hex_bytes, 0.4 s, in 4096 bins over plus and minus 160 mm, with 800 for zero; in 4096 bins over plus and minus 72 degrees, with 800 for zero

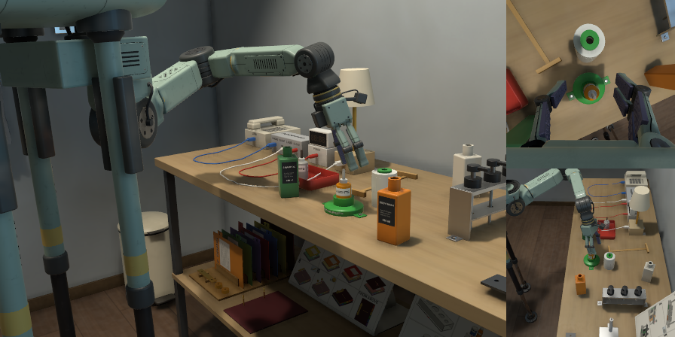R 212 298 1187, 32 95 -6, 15 -11 -98, 80. Camera 1166, -1 25 97, 100 5 0

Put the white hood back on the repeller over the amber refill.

A7B81D8AE88E6C56F154B
